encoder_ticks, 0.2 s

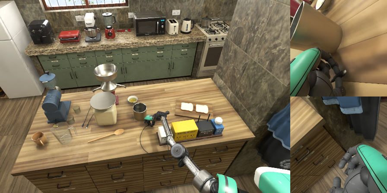R joints -10 102 23 135 96 -47 97, 421 -153 125, -5 78 -62, 82 -32 -47, 10, tips 17 29 106, 17 65 108, 7 44 74, -10 40 66, -21 39 59. L joints 77 54 -44 27 28 -67 30, 511 754 7, -24 12 -96, -48 -88 1, 0, tips 17 -36 106, 20 -57 108, 6 -46 62, -11 -43 55, -22 -42 50. Torso joints 234. Base. Camera -351 436 1170, 69 28 -67, 37 -93 -1
1929,3204,2305,3581,3145,1519,3152,10,17,29,106,17,65,108,7,44,74,-10,40,66,-21,39,59,2925,2665,1551,2354,2361,1289,2385,0,17,-36,106,20,-57,108,6,-46,62,-11,-43,55,-22,-42,50,234,0,0,2048

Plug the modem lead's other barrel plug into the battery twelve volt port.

1929,3204,2305,3581,3146,1519,3151,10,17,29,107,17,65,108,7,44,74,-10,40,66,-21,39,59,2919,2661,1552,2349,2361,1297,2389,0,19,-43,102,21,-48,103,6,-45,62,-11,-43,55,-21,-41,51,234,0,0,2048
